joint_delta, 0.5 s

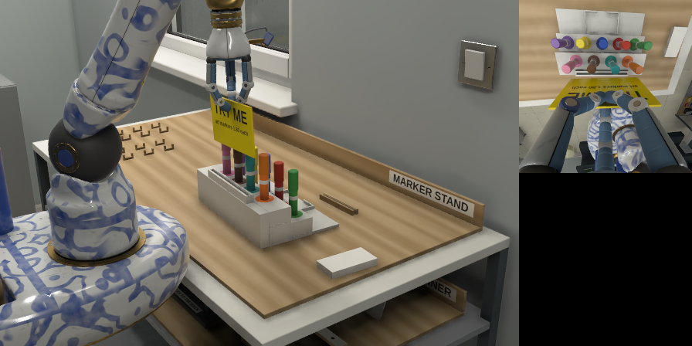R joints 55 29 95 111 148 -78 -6, 398 105 262, 0 -7 -100, -55 -83 6, 0, tips 0 -7 146, 6 3 146, -10 5 146. Torso joints 583. Base. Camera -271 -960 612, 53 77 -37, 82 -57 -2

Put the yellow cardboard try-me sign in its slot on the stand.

R457511442570471575554501t500512493i484491489m518490489 B500500500
